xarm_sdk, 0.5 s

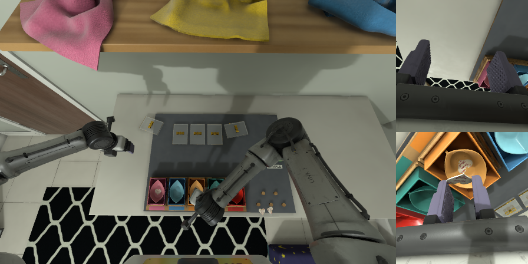R 199 -7 106, 18 17 -97, 49 84 24, 28. L 393 336 167, 0 1 -100, -1 -100 -1, 81. Base. Head 0 69. Camera 216 0 823, 36 0 -93, 0 -100 0
right.set_servo_cartesian([199.0, -6.6, 105.9, 166.1, 3.8, 148.8])
right.set_gripper_position(258)
left.set_servo_cartesian([392.7, 335.8, 166.9, -179.7, 0.1, -0.4])
left.set_gripper_position(729)
base.move(0.0, 0.0, 0.0)
head.move(0.1, 68.7)

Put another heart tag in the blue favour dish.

right.set_servo_cartesian([228.3, 91.6, 91.8, 173.5, 25.8, 194.9])
right.set_gripper_position(229)
left.set_servo_cartesian([392.3, 335.4, 167.0, -179.9, 0.0, -0.4])
base.move(-0.1, -0.3, 0.0)
head.move(0.2, 68.7)
